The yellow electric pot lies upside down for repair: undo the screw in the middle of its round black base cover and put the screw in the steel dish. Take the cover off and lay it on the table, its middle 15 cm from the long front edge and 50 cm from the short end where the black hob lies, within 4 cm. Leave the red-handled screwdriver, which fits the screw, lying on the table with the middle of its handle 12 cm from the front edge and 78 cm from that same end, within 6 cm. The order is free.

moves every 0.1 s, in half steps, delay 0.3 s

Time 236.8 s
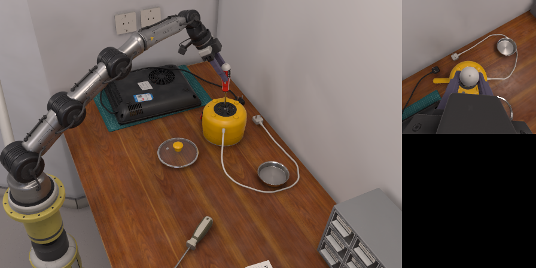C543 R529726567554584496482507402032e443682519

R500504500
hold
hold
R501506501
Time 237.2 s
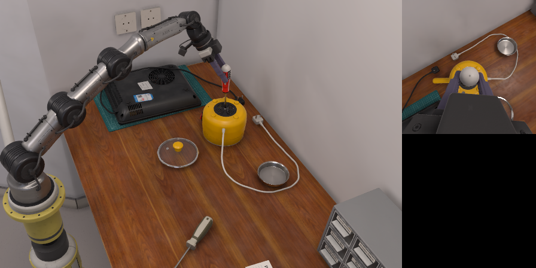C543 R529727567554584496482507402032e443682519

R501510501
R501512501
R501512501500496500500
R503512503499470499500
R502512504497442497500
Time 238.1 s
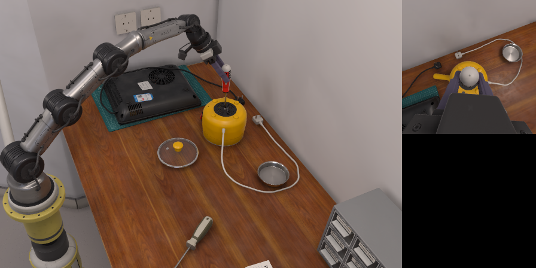C543 R529727567555583507504506400032e441675514

R497514500493430499500
R497514500493430499500
R496514499493430496500
R496514499493428496500
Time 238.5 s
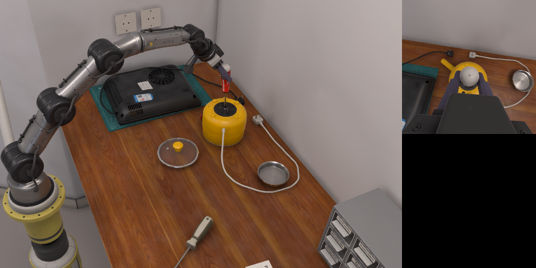C543 R528727568547582533555503417032e441667504

R497514497493428496500
R499514499493430496500
R499512499493450496500
R499508499
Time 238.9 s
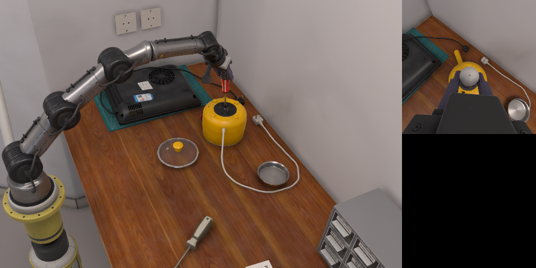C543 R528727568526582550590499456032e449672500

R501508499499496499500
hold
hold
R501506499
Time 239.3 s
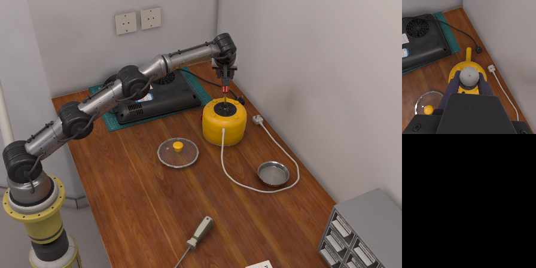C543 R527727568509584554599496490032e458685501

R501502499501500499500
R501494499
R501488501500504500500
R503486503501524501500
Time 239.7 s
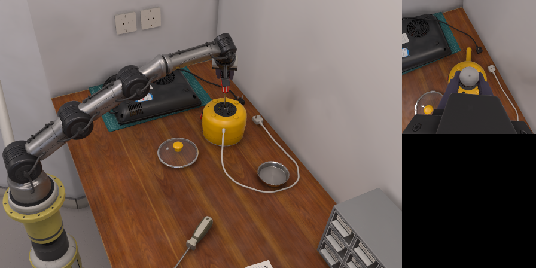C543 R527727568509583554599496490032e458685500

R501492501503546503500
R501496499504558501500
R501500499503566503500
R504498498504574504500
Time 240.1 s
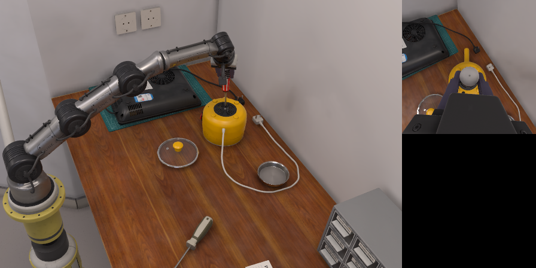C543 R528726568515583554597497478032e456682500

R503496500504576504500
R501498499504572504500
R501498499504572504500
R503500497504572504500
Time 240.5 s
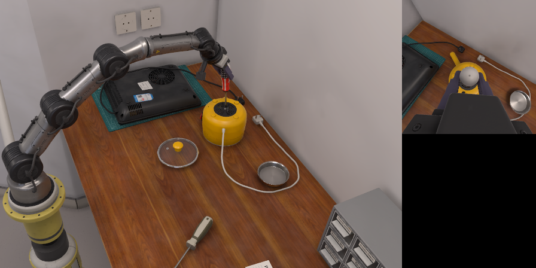C543 R528726568538582542574501432032e444668501

R503500497506572503500
R503500497506572503500
R503500497504572504500
R503502497503558503500
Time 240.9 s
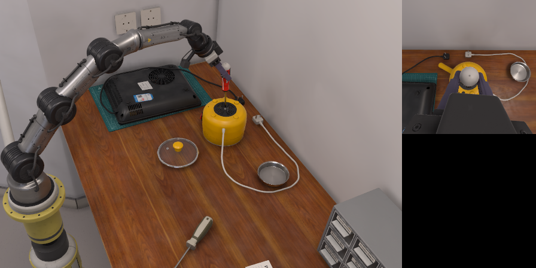C543 R528726567553582520529505404032e439668507

R500506500501530501500
R500506500
R500506500
R500506500
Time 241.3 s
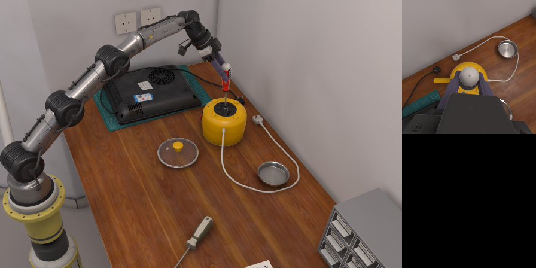C543 R529726567555583497483507402032e442680518

R500506500
R500504500
hold
hold
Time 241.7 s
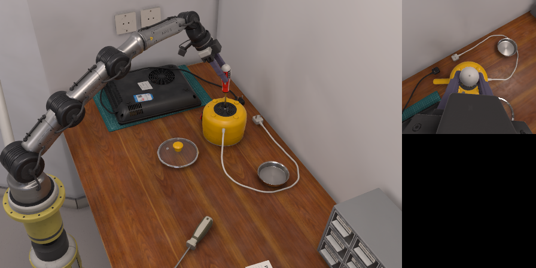C543 R529727567555583496482508402032e442682519

R500506503497470497500
R500506506496438496500
R500508503497428497500
R497508503494428497500
R496508502494430497500
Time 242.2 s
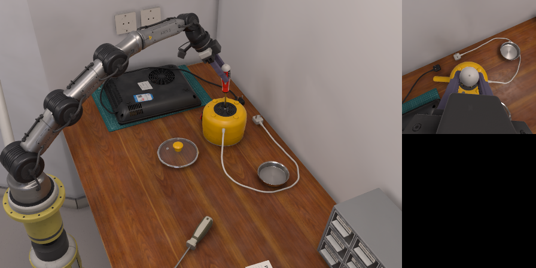C543 R529727567556583504498506400032e441678517

R496508502494430497500
R496508502494430497500
R496508502494430497500
R497508500494430497500
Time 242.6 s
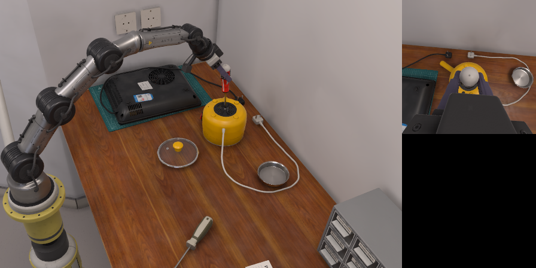C543 R528727568549581531549503413032e440667506

R496508499493428496500
R496508499493428496500
R497508500493430496500
R499508499494450497500
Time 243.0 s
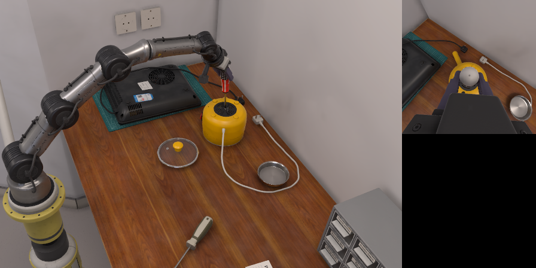C543 R528727568529582550587500450032e446669500

R499504499
R499498499499496499500
R499490499
R501486501500518500500
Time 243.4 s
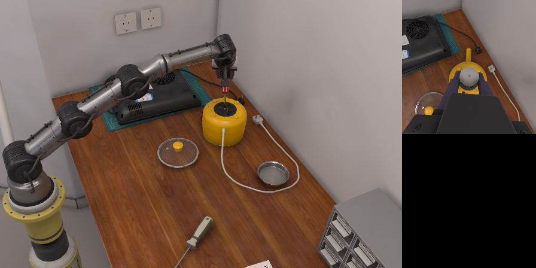C543 R527727568508583555599497490032e457684500

R503490503501544501500
R501494501503560503500
R501498501503570503500
R503498500504576504500
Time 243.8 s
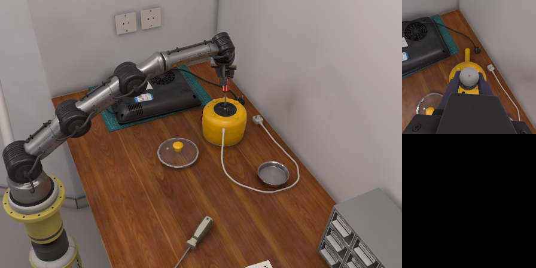C543 R527726568514583554598497480032e456682500

R503498500504574504500
R504498498504572504500
R504498498504572504500
R504498498504574504500
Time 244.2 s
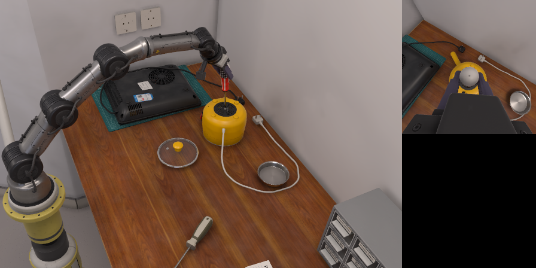C543 R528726568538582543574501433032e444669501

R504498498506576503500
R503500497506574503500
R504500496504572504500
R503502497503558503500
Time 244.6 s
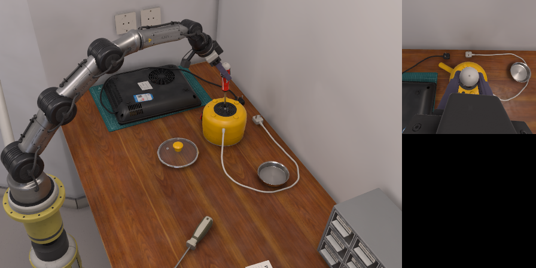C543 R529725568553583520529504404032e440669507

R499506499501530501500
R500506500
R500506500
R500508500
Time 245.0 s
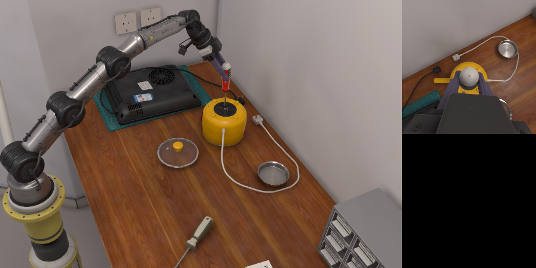C543 R529726567555583497483507402032e442681518

R500508500
R500506500
hold
hold
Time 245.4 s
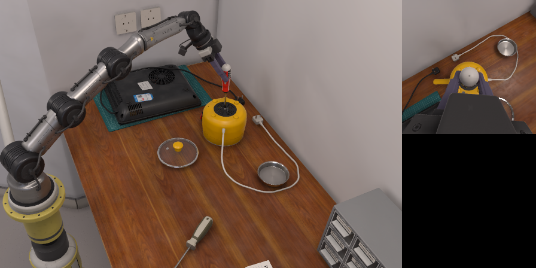C543 R529727567555583496482507402032e442683519

R500506503499470499500
R502506504497438497500
R499508504497428497500
R496508504494428497500
R496508504494428497500
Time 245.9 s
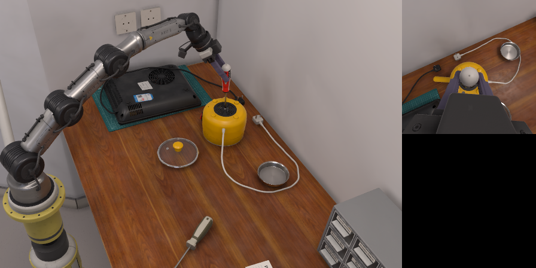C543 R529727567556583504498507400032e441679517

R496508502494430497500
R496508502494432497500
R496508502494430497500
R494508500494428497500
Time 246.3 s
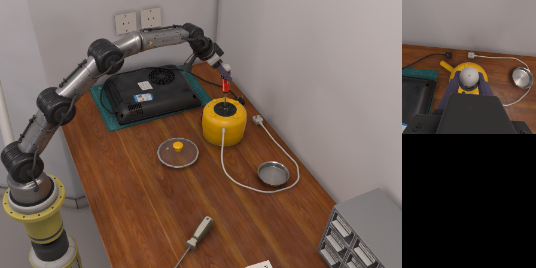C543 R529727568548582531550503413033e440668506

R494508500493428496500
R496508499493430496500
R496508499493432496500
R497506497496450496500
